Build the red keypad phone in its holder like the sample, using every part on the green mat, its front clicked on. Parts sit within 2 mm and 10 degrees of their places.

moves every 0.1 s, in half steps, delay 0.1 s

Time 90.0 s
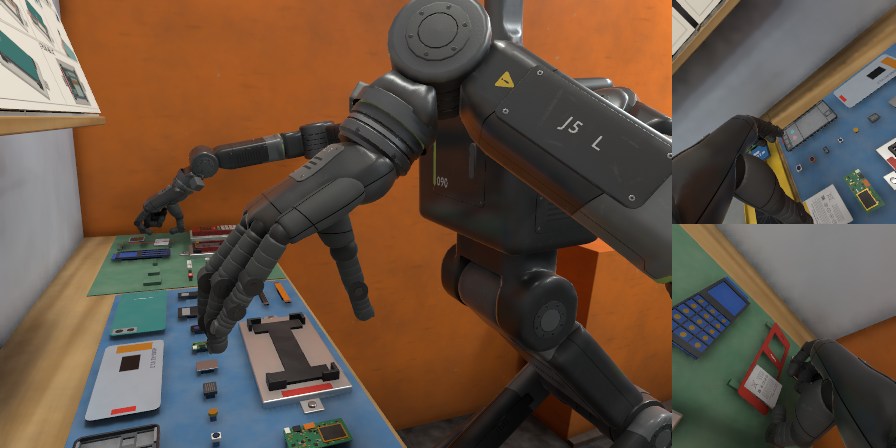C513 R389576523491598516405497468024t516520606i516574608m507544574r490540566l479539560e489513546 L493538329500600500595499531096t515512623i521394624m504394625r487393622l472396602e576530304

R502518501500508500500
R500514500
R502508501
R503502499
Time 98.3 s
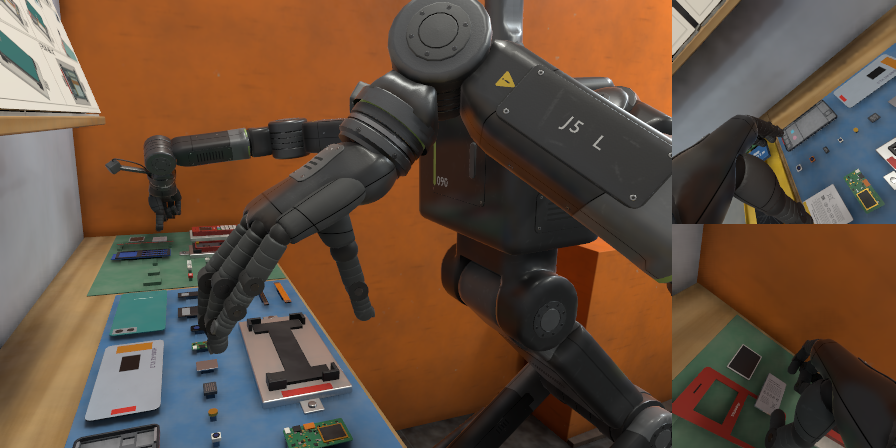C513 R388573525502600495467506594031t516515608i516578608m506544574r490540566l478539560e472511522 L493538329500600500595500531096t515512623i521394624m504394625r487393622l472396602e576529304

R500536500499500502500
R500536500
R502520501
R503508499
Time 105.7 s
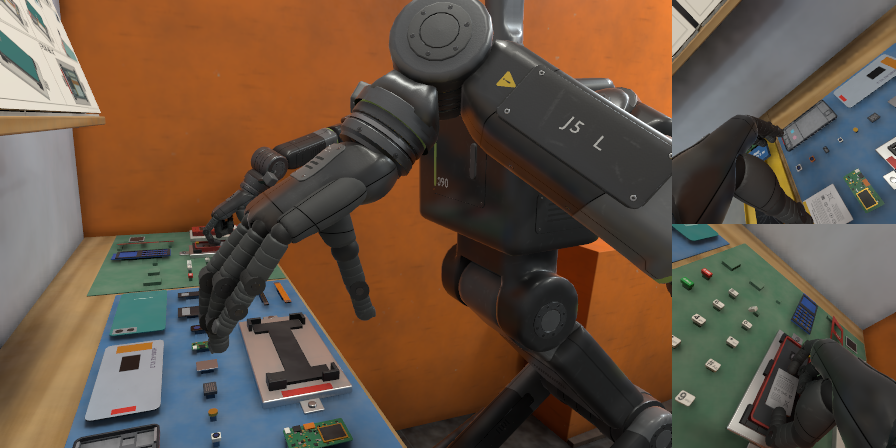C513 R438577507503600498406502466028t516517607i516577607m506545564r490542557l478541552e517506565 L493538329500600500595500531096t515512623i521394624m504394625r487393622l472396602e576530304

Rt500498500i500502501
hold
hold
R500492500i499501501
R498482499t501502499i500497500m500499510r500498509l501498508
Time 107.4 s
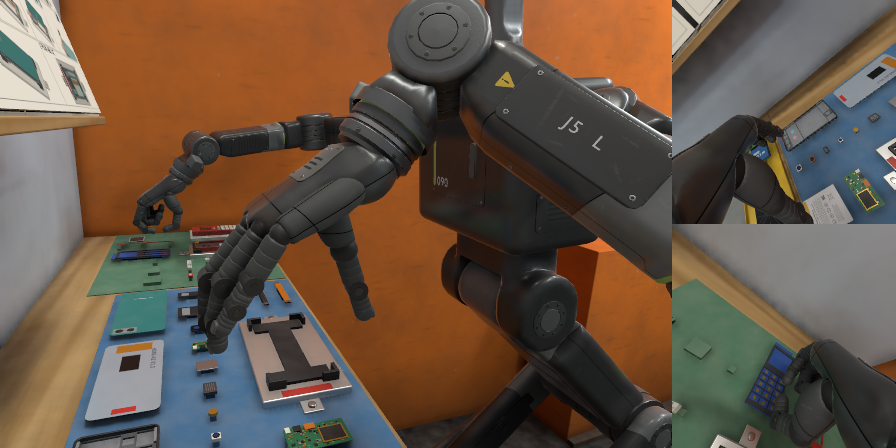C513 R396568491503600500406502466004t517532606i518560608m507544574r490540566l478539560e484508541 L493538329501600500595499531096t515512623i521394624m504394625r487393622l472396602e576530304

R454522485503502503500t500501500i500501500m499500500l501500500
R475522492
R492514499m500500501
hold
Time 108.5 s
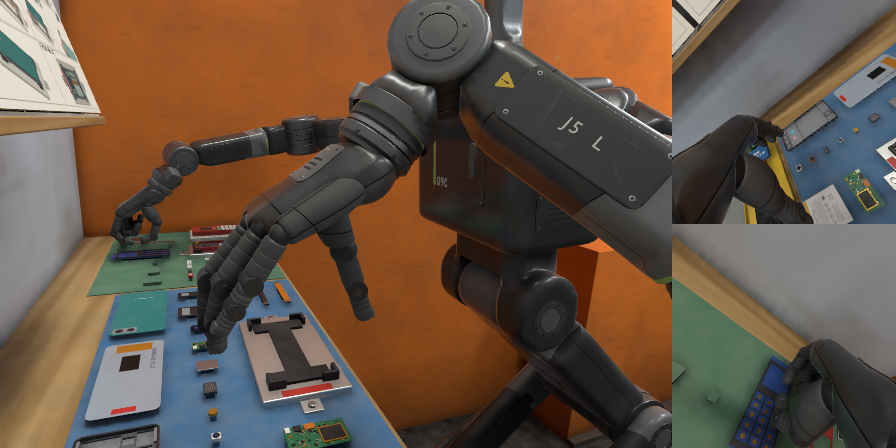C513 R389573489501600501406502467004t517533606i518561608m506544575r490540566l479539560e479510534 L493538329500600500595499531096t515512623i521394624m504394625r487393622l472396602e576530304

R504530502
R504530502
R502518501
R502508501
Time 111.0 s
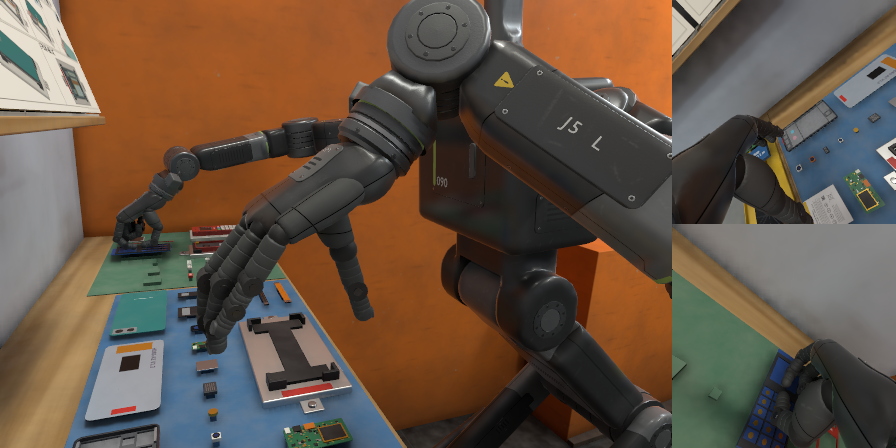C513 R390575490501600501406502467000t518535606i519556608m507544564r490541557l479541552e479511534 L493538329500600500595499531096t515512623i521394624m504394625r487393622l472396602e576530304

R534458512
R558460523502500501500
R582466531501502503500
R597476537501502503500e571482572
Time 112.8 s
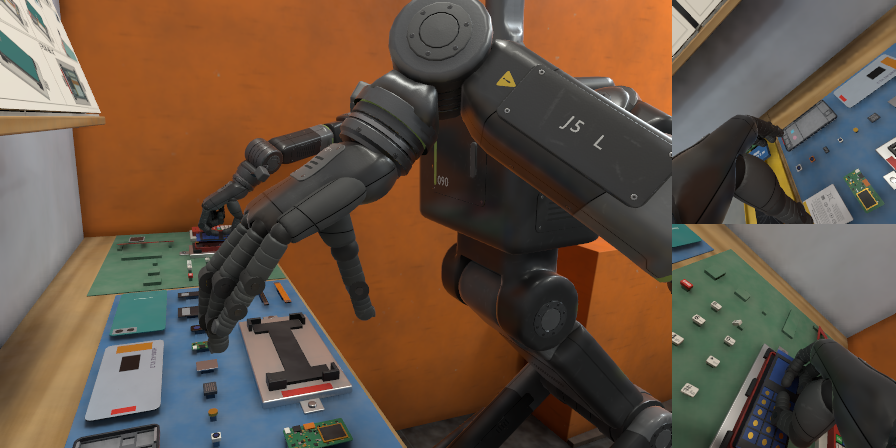C513 R431571506497600503405498469001t518535606i519556608m507545563r490542556l478541551e513506563 L493538329500600500595500531096t515512623i521394624m504394625r487393622l472396602e576529304

R497516503492498499500
R500512500
R500506500
R501502498
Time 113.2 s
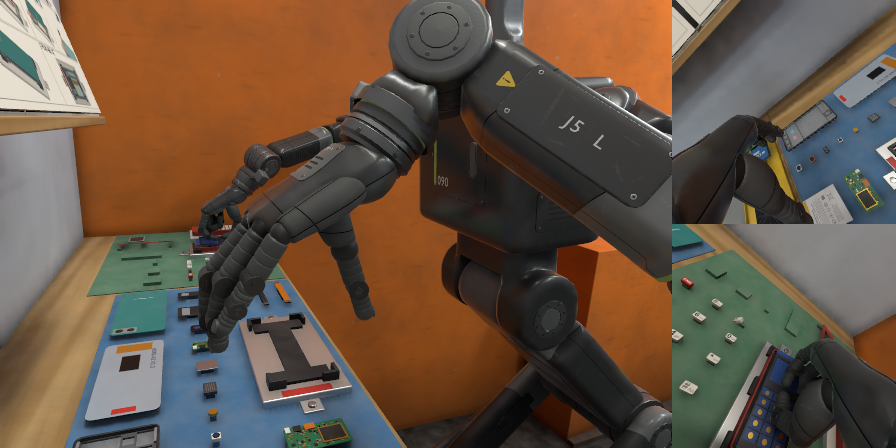C513 R431574506498600499405497468001t518535606i519556608m507545563r490542556l478541551e513506563 L493538329500600500595500531096t515512623i521394624m504394625r487393622l472396602e576529304

R503500499
R505498498
R505498498
hold
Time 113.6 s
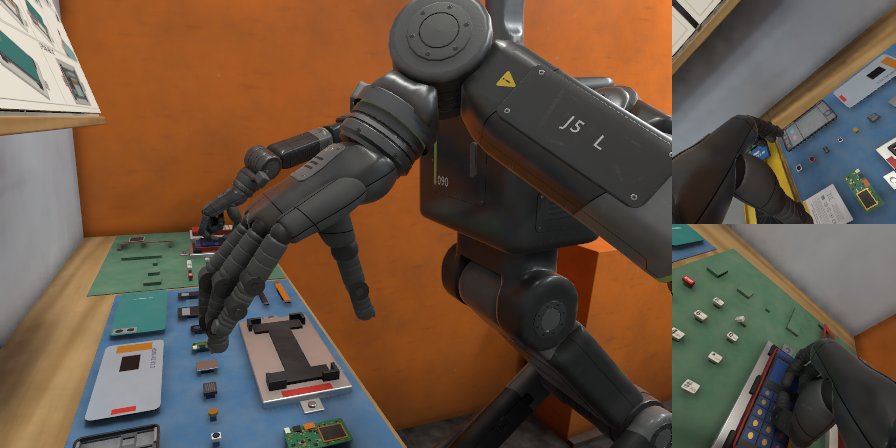C513 R432575506498600499405497468001t518535606i519556608m507545563r490542556l478541551e513506563 L493538329500600500595500531096t515512623i521394624m504394625r487393622l472396602e576529304

R502502501495500496500
R502504501489500491500
R499504502489500491500
R500504500492500492500t500504498i500496498r500501500
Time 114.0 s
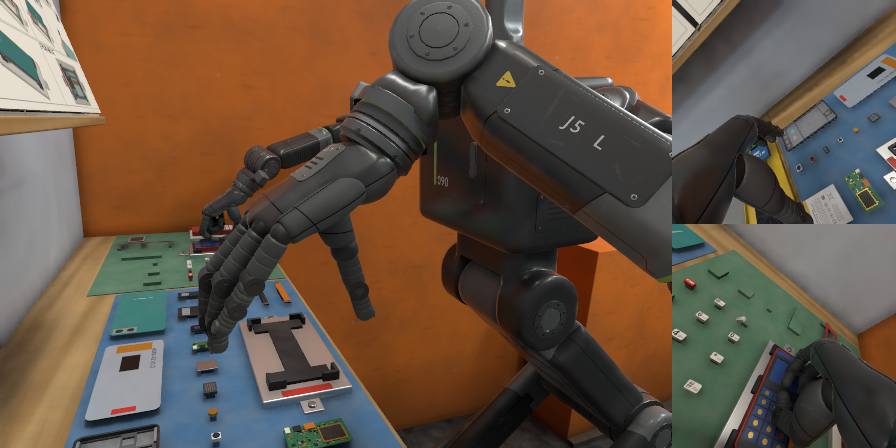C513 R432575506501600495405499468001t518535606i519557608m507545563r490542556l478541551e513506563 L493538329500600500595500531096t515512623i521394624m504394625r487393622l472396602e576529304

R500502500t500501499i500499499
Rt500499500i500501500r500499500
Rt500498500r500499500
Rt500498500i500502500
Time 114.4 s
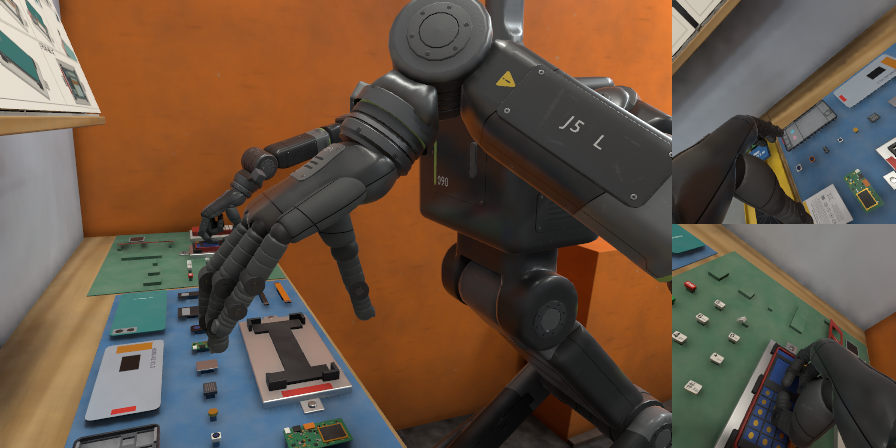C513 R432576506504600492405501468001t517535606i519557608m507545563r490542556l478541551e513506563 L493538329500600500595500531096t515512623i521394624m504394625r487393622l472396602e576529304

Rt500499500i500503500m500499505r500499502l501498502
Rm500500506r500499506l501498505
Rm500500506l500498505
Rm500500506
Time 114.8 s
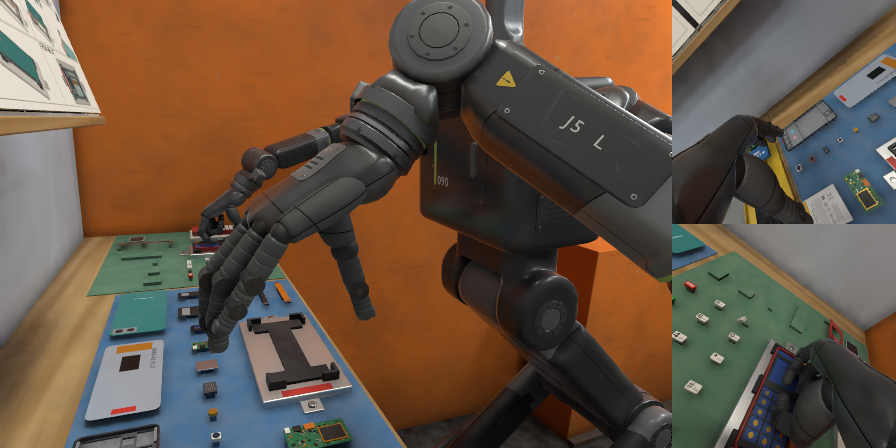C513 R432576506504600492405501468004t517533606i519560608m507544567r490540559l479540553e513506563 L493538329500600500595500531096t515512623i521394624m504394625r487393622l472396602e576529304

Rt500501501m500499505r500500502l500500502
Rr500500502l501500502
Rr500500502
R500494500r500500502l501500502
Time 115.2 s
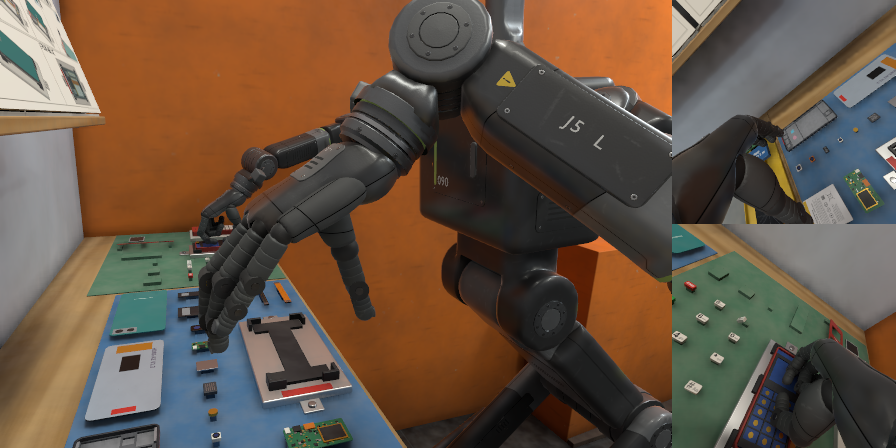C513 R432576506504600492405501468003t517534607i519560608m507543574r490540564l479539558e513506563 L493538329500600500595500531096t515512623i521394624m504394625r487393622l472396602e576529304

R500486500m500500501r500500502
R496478500t500494501i499506500l500500501
R486472503504500502500t499489500i498511500
R466470509507500503500t499489499i498512500
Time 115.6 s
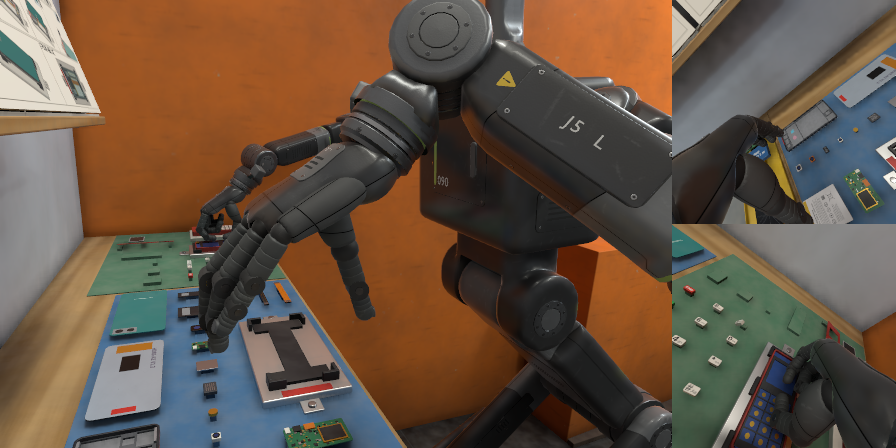C513 R430572506504600493405501468011t517528607i518566608m507543574r490540566l479539559e513506563 L493538329500600500595500531096t515512623i521394624m504394625r487393622l472396602e576529304

R443472517509498504500t499492500
R422478523511498505500t500496500
R410482527511500505500t500498500
R408488528513500506500e440500463
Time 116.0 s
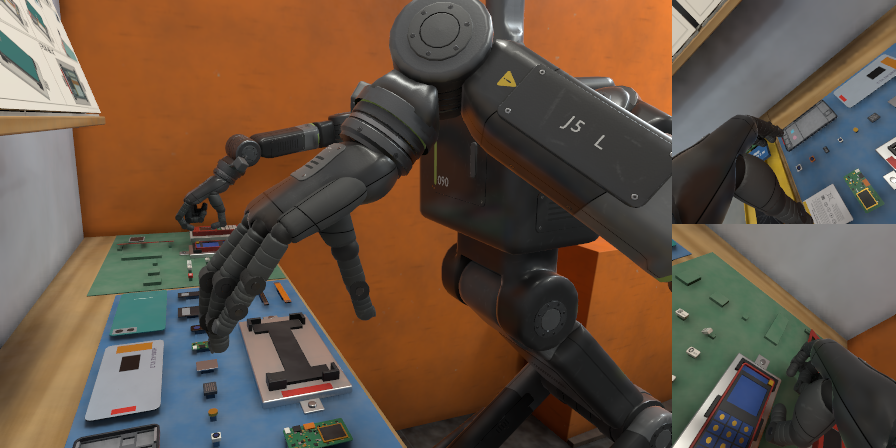C513 R416568511501600500406501467023t517521607i516574608m507543574r490540566l479539559e504506559 L493538329500600500595500531096t515512623i521394624m504394625r487393622l472396602e576529304

R405490529513498506500e438496458
R407494529515498506500e437498453
R407500529515500506500e439506450
R407504529514500508500e438508443
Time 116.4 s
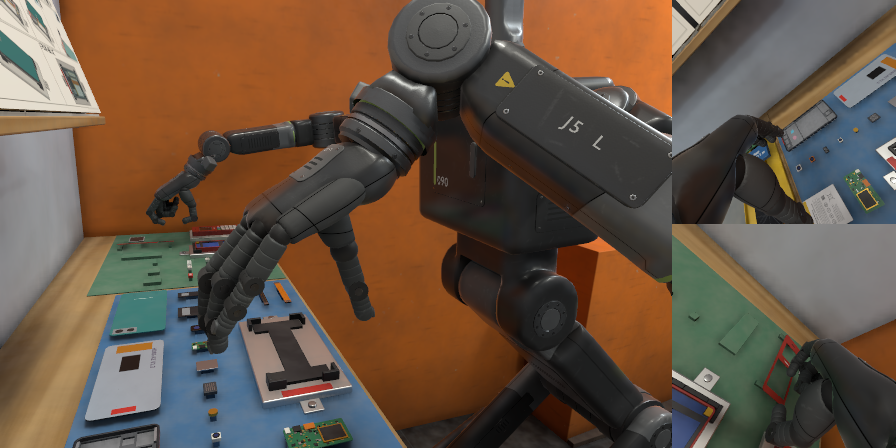C513 R396567517498600509406501466023t517520607i516574608m507543574r490540566l479539559e491506549 L493538329500600500595500531096t515512623i521394624m504394625r487393622l472396602e576530304

R407508529512498507500
R412510527512498507500
R424518524513500506500
R442520519511500505500
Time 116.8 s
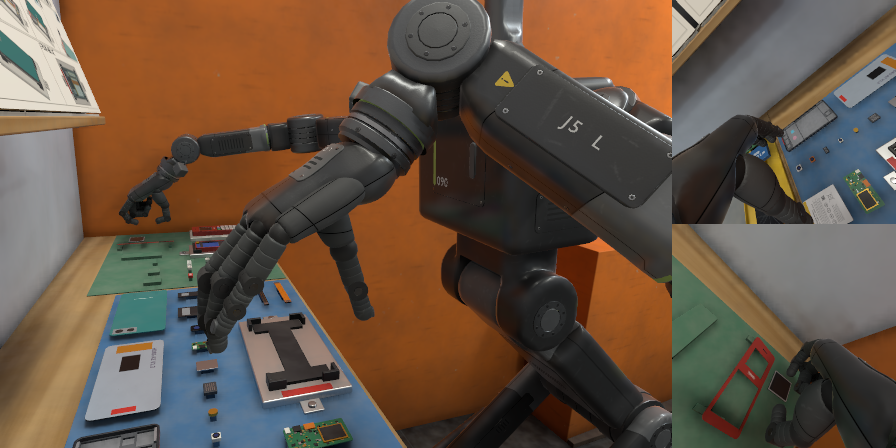C513 R377570523494598517406501466023t517520607i516574608m507543574r490540566l479539559e478510534 L493538329501600500595499531096t515512623i521394624m504394625r487393622l472396602e576530304

R464522513509500504500
R482518507
hold
hold
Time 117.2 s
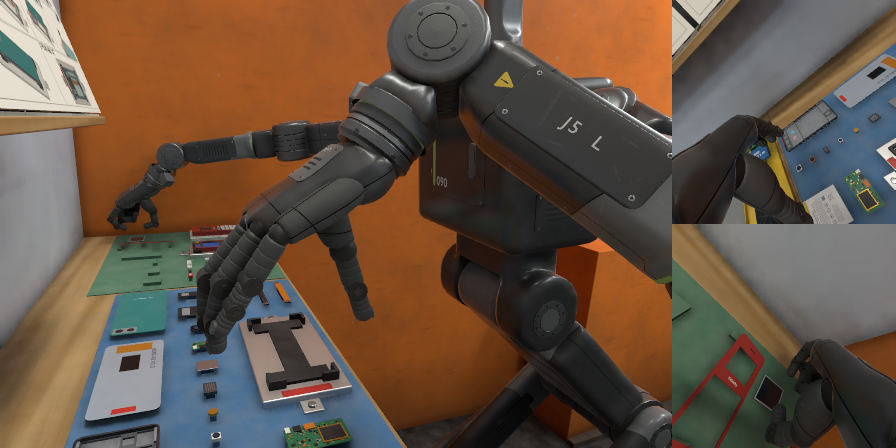C513 R372574525493598521406501466023t517520607i516574608m507543574r490540566l479539559e474513526 L493538329500600500595499531096t515512623i521394624m504394625r487393622l472396602e576530304

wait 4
R501496498
hold
hold
hold
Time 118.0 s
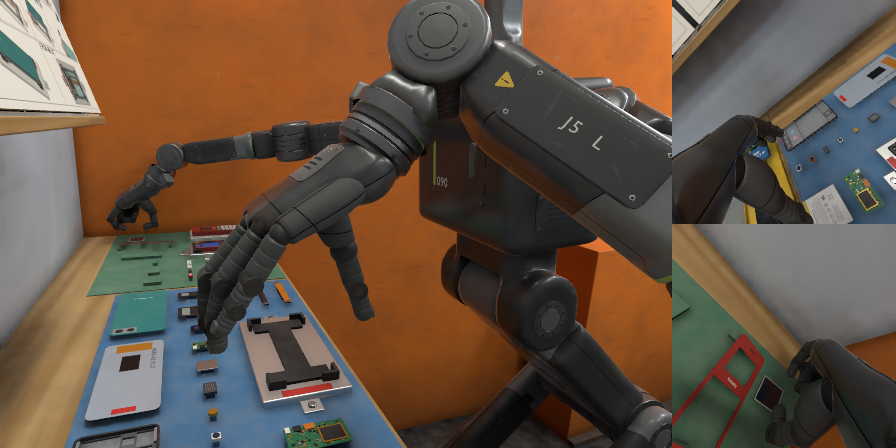C513 R372573525493597521406500466023t517520607i516574608m507543574r490540566l479539559e474513525 L493538329501600500595499531096t515512623i521394624m504394625r487393622l472396602e576530304

R503516503
R502534505
R503536503
R502520501
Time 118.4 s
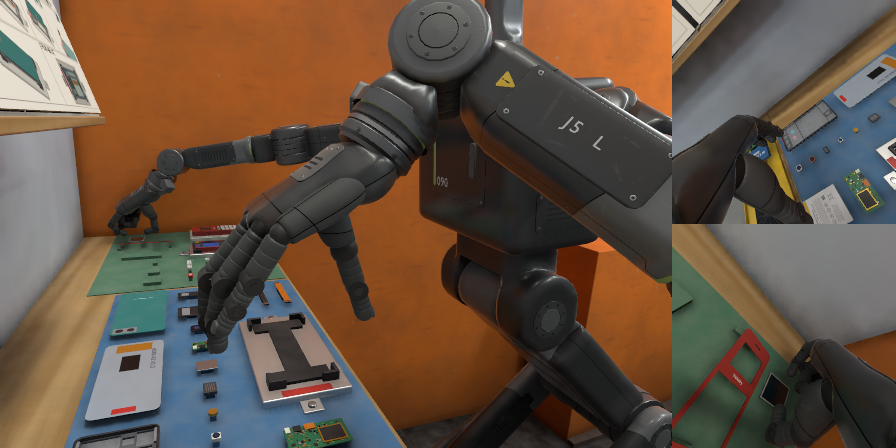C513 R372579526493597521406500466023t517520607i516574608m507543574r490540566l479539559e473516524 L493538329501600500595499531096t515512623i521394624m504394625r487393622l472396602e576530304

R502508501
R502502501
hold
R503498499
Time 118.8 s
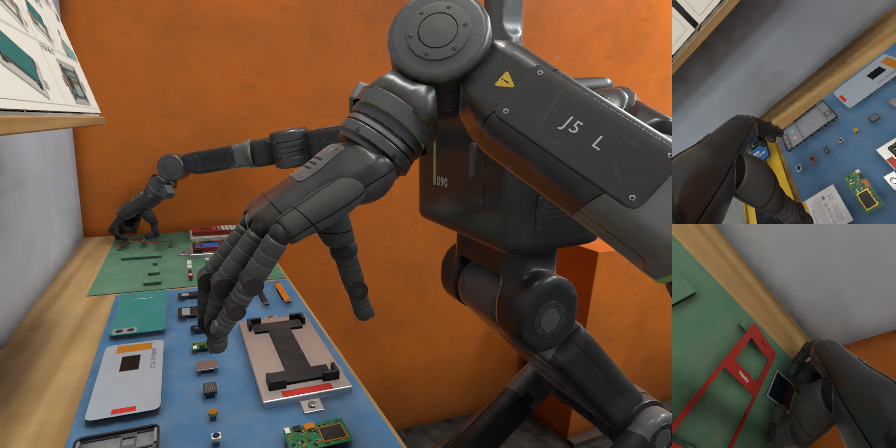C513 R372580526493597521406500466023t517520607i516574608m507543574r490540566l479539559e473517523 L493538329500600500595500531096t515512623i521394624m504394625r487393622l472396602e576530304

Rt500503500i500497500
Rt501505500i501495500
Ri501495500
R502498501t500503500i500495500
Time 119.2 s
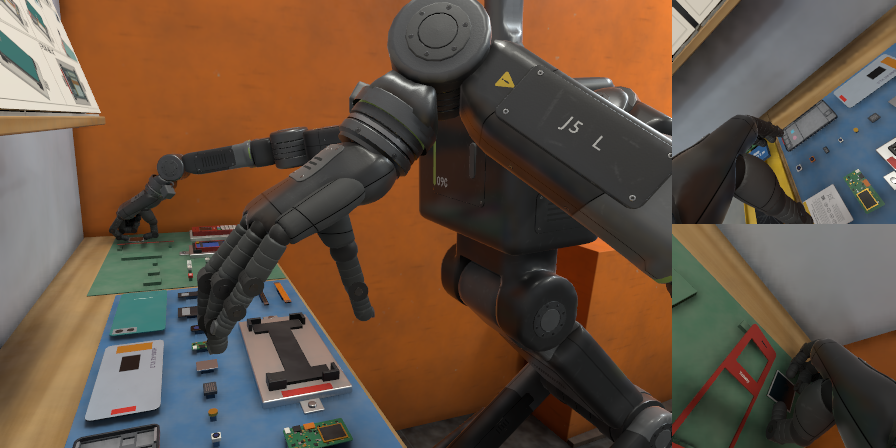C513 R372580525493597521406500466018t517523607i517570608m507543574r490540566l479539559e473517523 L493538329501600500595499531096t515512623i521394624m504394625r487393622l472396602e576530304

Rt500499499i500499499
Rt500501499i501497499m500500497r500500498l500501498
Rr500500497l501500497
Rt500503499i500497499m500500497r500500497l501500497
Rt500503499m500500497r500500497l501500498
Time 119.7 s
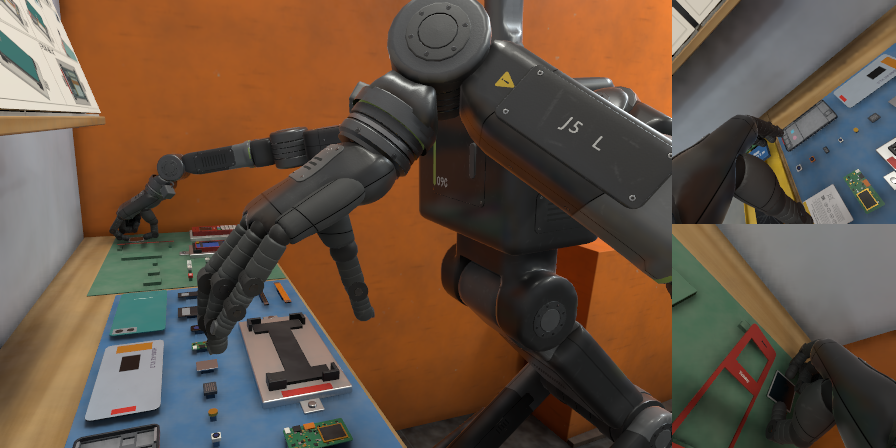C513 R372580526493597521406500466018t517523607i517569608m507543572r490540563l479539557e473517523 L493538329501600500595499531096t515512623i521394624m504394625r487393622l472396602e576530304

Rm500500497r500500497l500501498
Rm500500497
hold
R502494501m500501498r500501499l500501499
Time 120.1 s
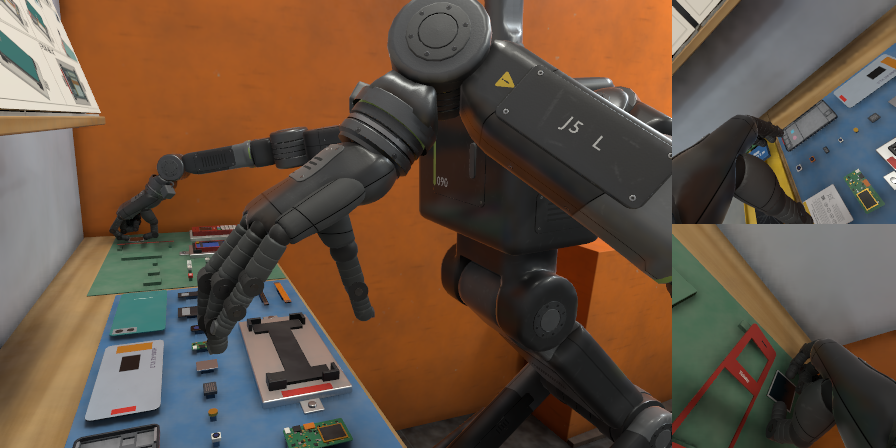C513 R372580526493597521406500466018t517523607i517570608m507543568r490540560l479540555e473517523 L493538329500600500595499531096t515512623i521394624m504394625r487393622l472396602e576530304

R502486501
R502478501
R503472499
R505466498
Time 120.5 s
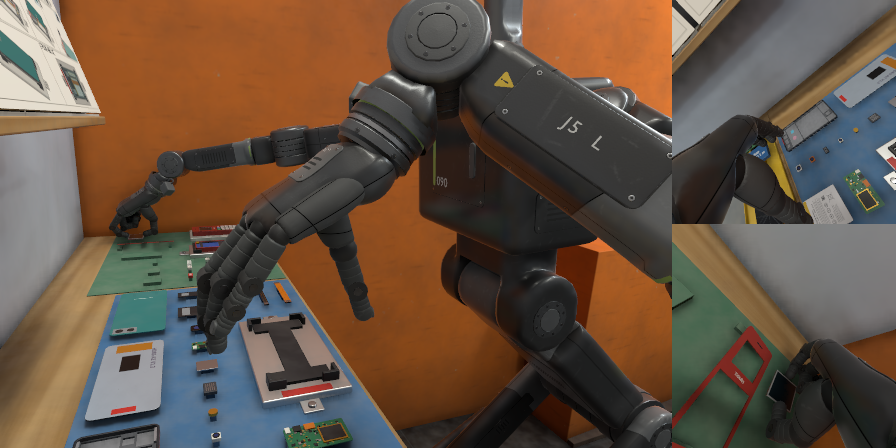C513 R372577526493597521406500466019t517523607i517570608m507544567r490541560l478541554e474515524 L493538329501600500595499531096t515512623i521394624m504394625r487393622l472396602e576530304

R511462496
R526458490e522466549
R550458480e535460570
R570462474498500499500e551462579
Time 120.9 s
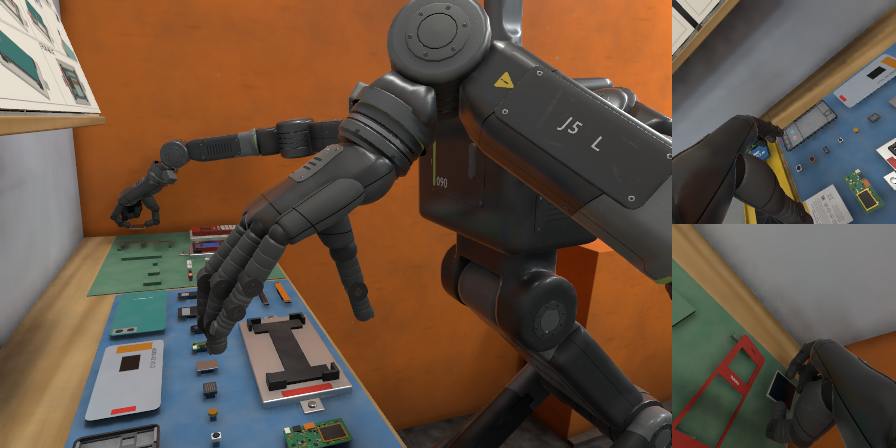C513 R377569523492597521406500466019t517523607i517570608m507544567r490541560l478541554e479509534 L493538329501600500595499531096t515512623i521394624m504394625r487393622l472396602e576530304

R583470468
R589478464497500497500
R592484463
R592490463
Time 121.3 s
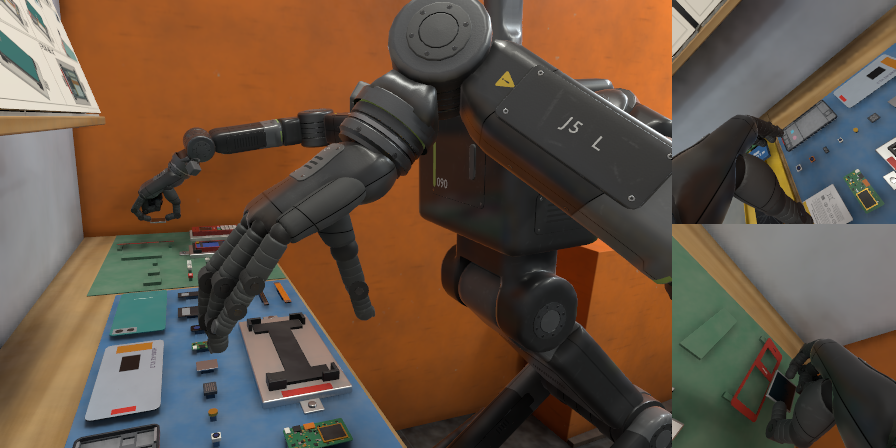C513 R394565516493598520406500466019t517523607i517570608m507544567r490541560l478541554e490505548 L493538329500600500595499531096t515512623i521394624m504394625r487393622l472396602e576530304

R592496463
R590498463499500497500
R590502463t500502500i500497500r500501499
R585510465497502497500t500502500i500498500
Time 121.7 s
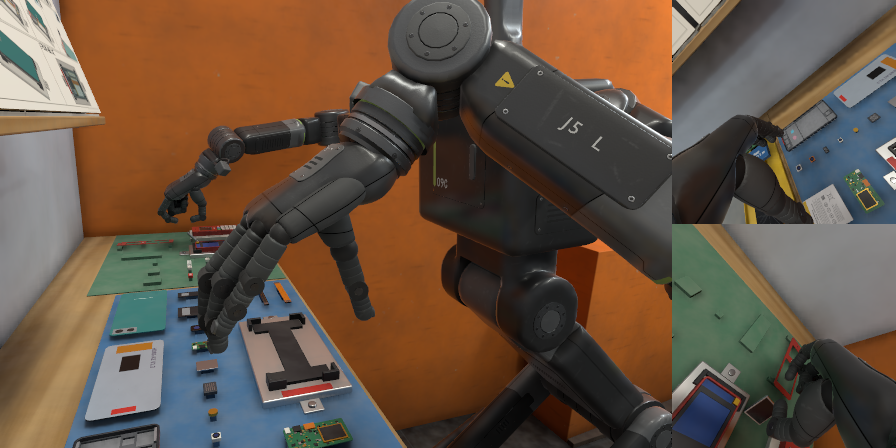C513 R413565509494598520406501466014t517526606i518566607m507544567r490542559l478541554e500505556 L493538329500600500595499531096t515512623i521394624m504394625r487393622l472396602e576530304

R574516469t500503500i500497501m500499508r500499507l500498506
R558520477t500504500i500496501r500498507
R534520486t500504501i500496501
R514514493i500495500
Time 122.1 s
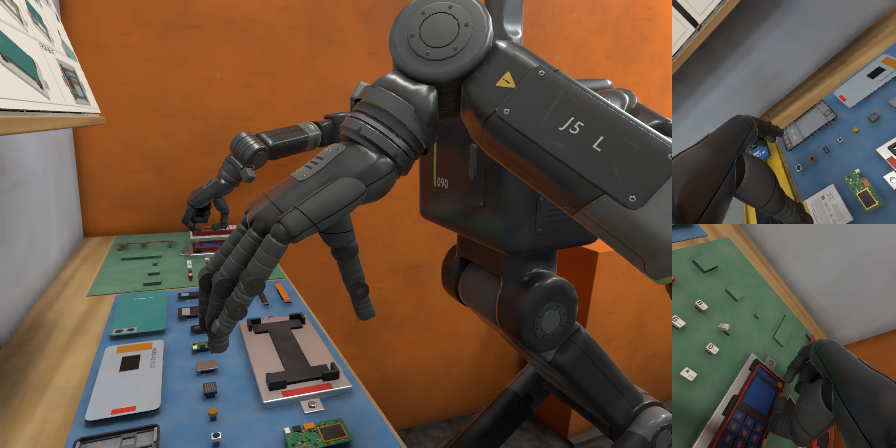C513 R425569504495598519406501467007t517530606i518562608m507543574r490540566l478539559e505506559 L493538329500600500595500531096t515512623i521394624m504394625r487393622l472396602e576530304

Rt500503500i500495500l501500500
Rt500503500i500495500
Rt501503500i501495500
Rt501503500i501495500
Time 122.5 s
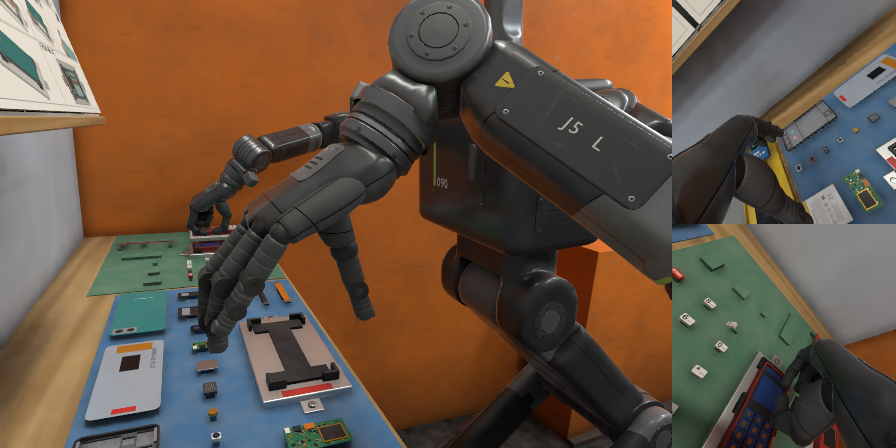C513 R426570504495598519406502467002t517533607i518557608m507543574r490540566l479539560e505506559 L493538329500600500595500531096t515512623i521394624m504394625r487393622l472396602e576530304

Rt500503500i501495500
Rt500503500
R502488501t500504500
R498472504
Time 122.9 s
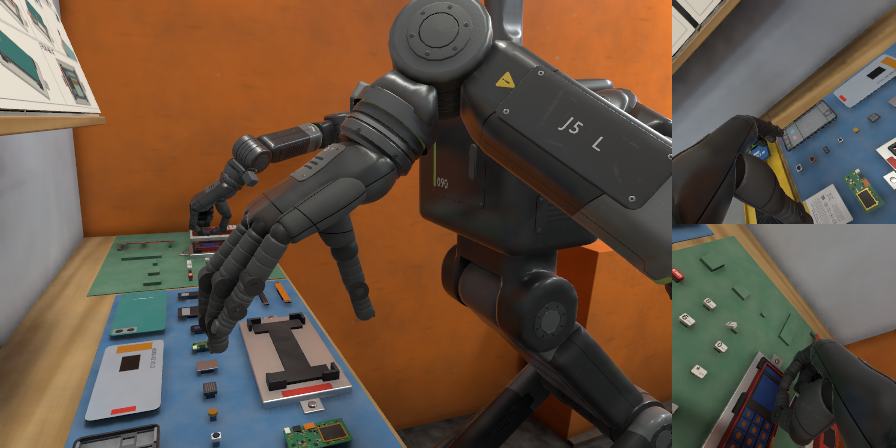C513 R426569504495598519406502466000t518537607i520551608m507543574r490540566l479539560e505506559 L493538329500600500595499531096t515512623i521394624m504394625r487393622l472396602e576530304

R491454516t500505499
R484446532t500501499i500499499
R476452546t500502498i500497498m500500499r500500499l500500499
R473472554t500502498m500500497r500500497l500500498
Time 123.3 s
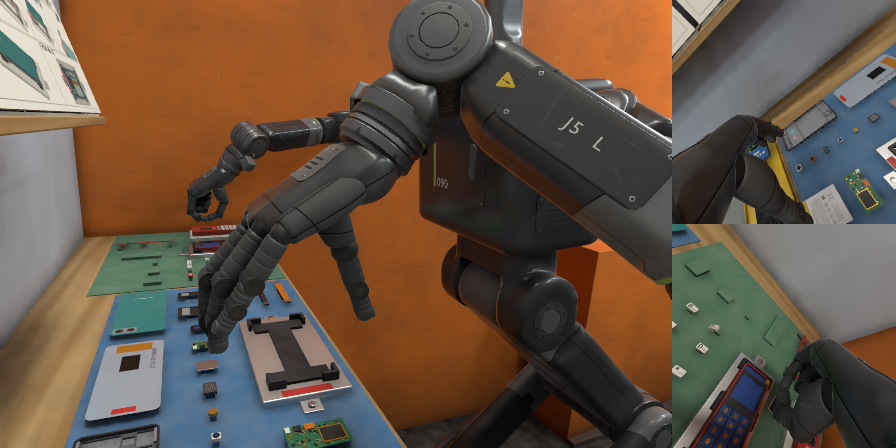C513 R423561508495598519406502466000t518539607i519551608m507543574r490540566l479539559e506505560 L493538329500600500595500531096t515512623i521394624m504394625r487393622l472396602e576530304

R476490546l500500497
R482504531m500500497r500500497
R490508518m500500497r500501498l500501498
Rr500501498
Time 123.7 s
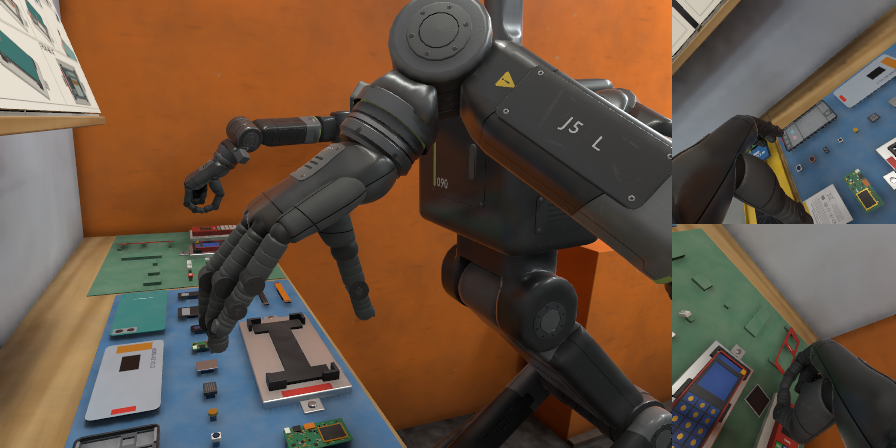C513 R418560517495598519406502466000t517539606i519551608m507544570r490540562l479539556e508505561 L493538329500600500595500531096t515512623i521394624m504394625r487393622l472396602e576530304

Rm500500498l500501499
hold
hold
R497506507496506500500t500501499i500499499
R492514514492512499500t500496501i499506500m500500502r500500501l501500501
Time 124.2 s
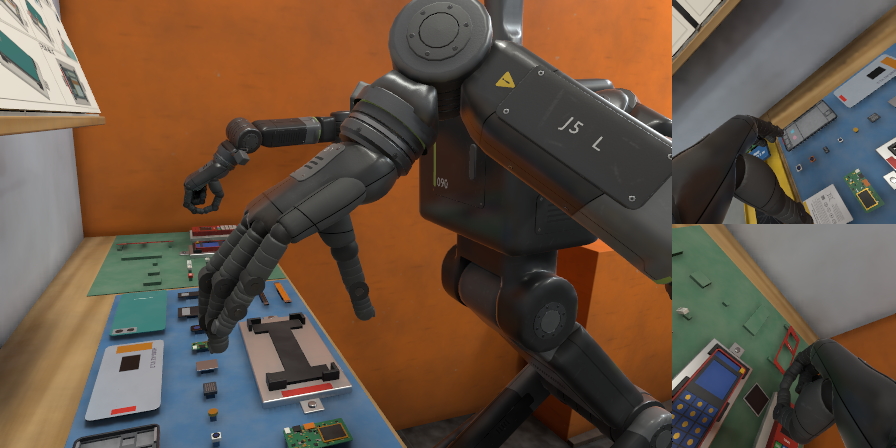C513 R418560517495598518405501468000t517539606i519551608m507544568r490541561l478540555e508505561 L493538329500600500595500531096t515512623i521394624m504394625r487393622l472396602e576530304

R492528518487518499500t499486501i498517501m500499503r500500502l500500502
R494540515484522497500t499483501i497521500m499499504r499501503
R494546513481524498500r500500502l500500502
R497544507483522499500t500493500m500501503r500500502
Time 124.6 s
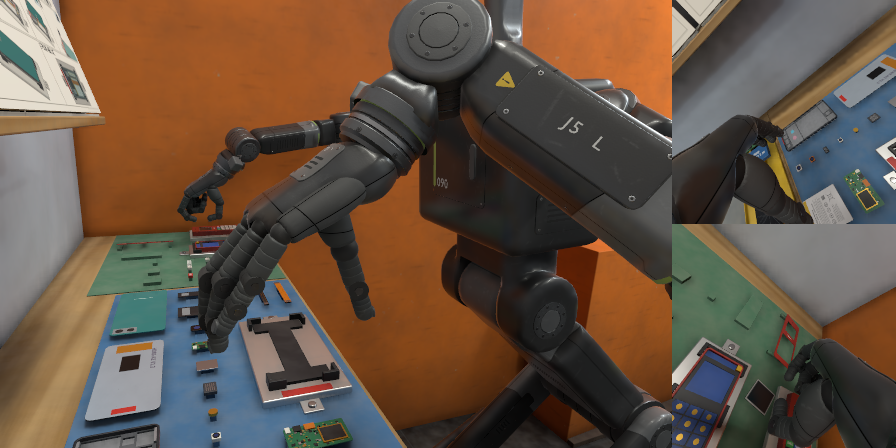C513 R417567520499600509402501480016t517525607i517569608m506543572r490541563l478540557e508506561 L493538329500600500595500531096t515512623i521394624m504394625r487393622l472396602e576530304

R498534504487518499500t500497499m500501502l500500501
R500522500492512499500i500501500r500500502
R500510500496506500500r500499501l500499501
hold
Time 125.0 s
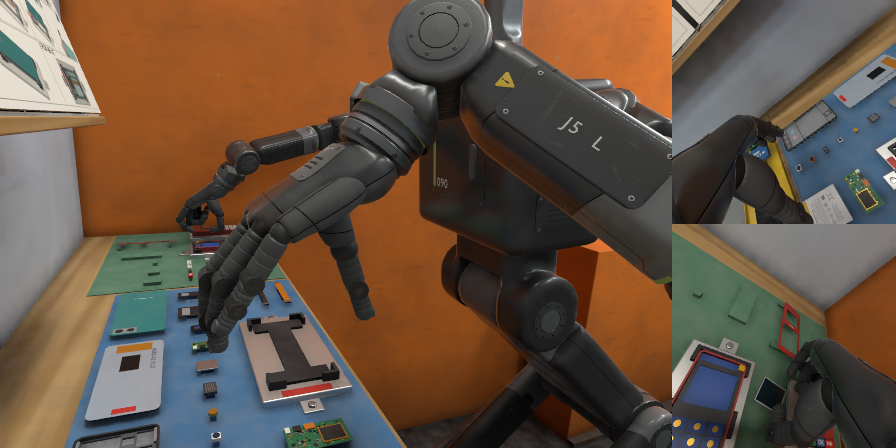C513 R416574521500600500400500491023t517520606i516573608m506544574r490541566l478540559e507507560 L493538329500600500595500531096t515512623i521394624m504394625r487393622l472396602e576530304

hold
hold
R501518498
R501534498
R501534498
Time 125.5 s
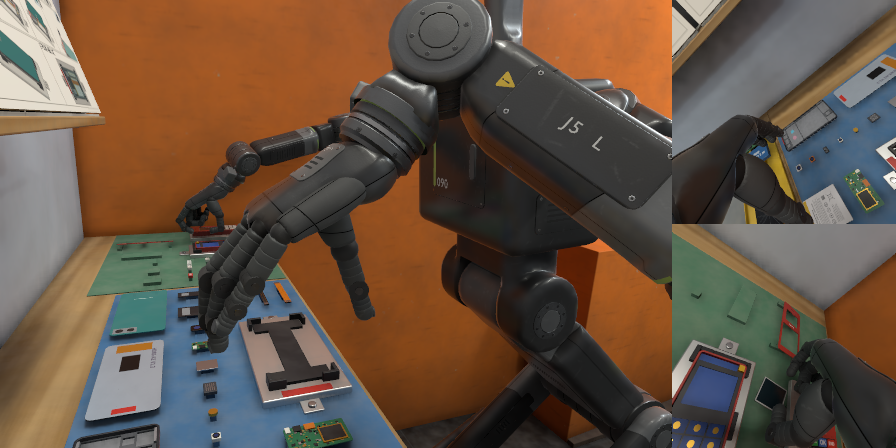C513 R416576521500600500400500491023t517520606i517574608m506544574r490540566l478539559e507508560 L493538329500600500595500531096t515512623i521394624m504394625r487393622l472396602e576530304

R500520500
R502510501
R502504501
hold
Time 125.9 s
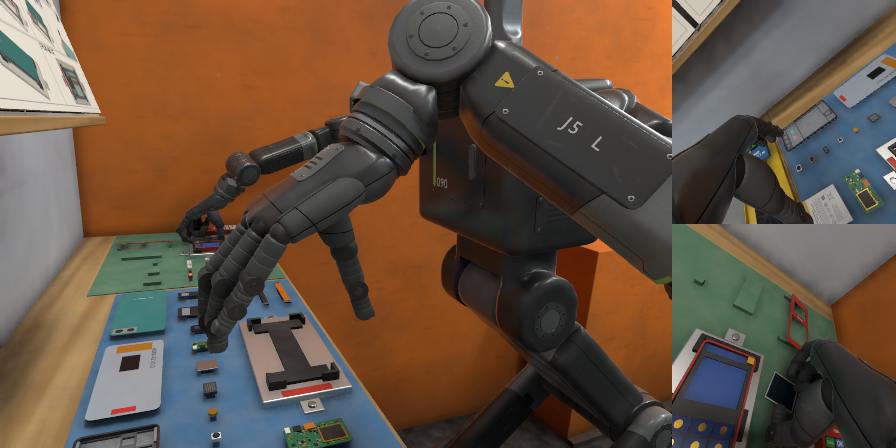C513 R416581521500600500400500491023t517520606i517574608m506544574r490540566l478539559e506508560 L493538329500600500595499531096t515512623i521394624m504394625r487393622l472396602e576530304

hold
Rt500503500i500497500
Rt500505500i500495500
Ri501495500
Ri501495500
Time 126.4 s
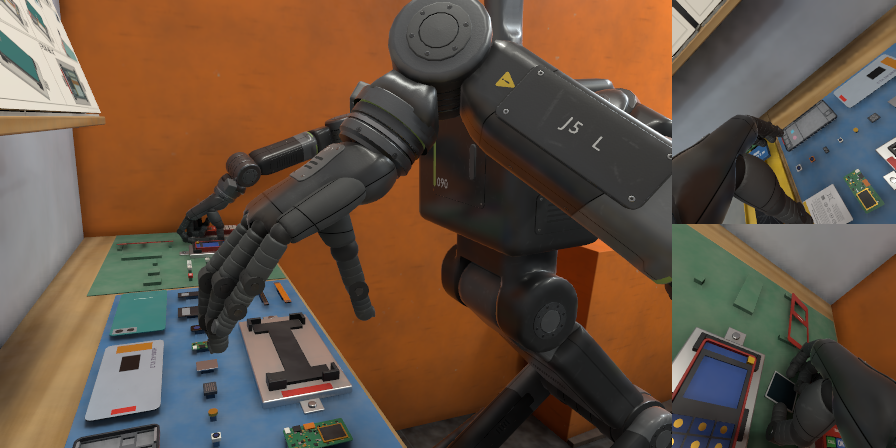C513 R416581521500600500400500491018t517523606i517570608m506544574r490540566l478539559e506508560 L493538329500600500595500531096t515512623i521394624m504394625r487393622l472396602e576530304

Rt500500499i500498499l501500500
Rt500501499i500497499m500500497r500500497l501500498
Ri500498499
Rt500504499i500497499m500500497r500500497l500500497
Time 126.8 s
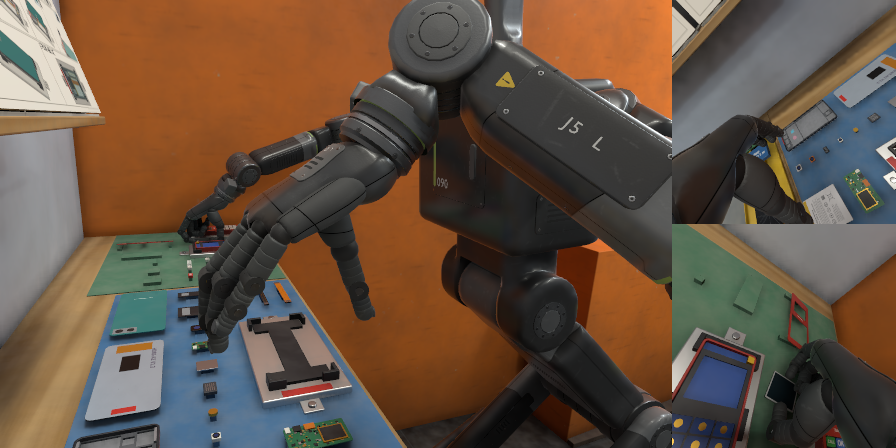C513 R416581521500600500400500491019t517523606i517569608m506544573r490540564l479539558e506508560 L493538329500600500595500531096t515512623i521394624m504394625r487393622l472396602e576530304

Rm500500497r500500497
Rm500500497l500501498
Rm500500497r500501498l500501498
hold
